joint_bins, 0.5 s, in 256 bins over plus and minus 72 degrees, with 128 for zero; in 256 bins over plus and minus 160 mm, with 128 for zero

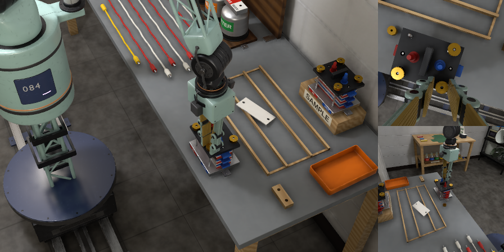R joints -35 47 113 0 20 -64, 615 407 132, 1 1 -100, 99 16 1, 31. Torso joints 233. Base. Camera 1537 -119 1428, -59 29 -75, 45 89 -1

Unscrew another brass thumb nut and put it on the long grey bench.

130 128 128 128 128 126 42 128 128 128 128
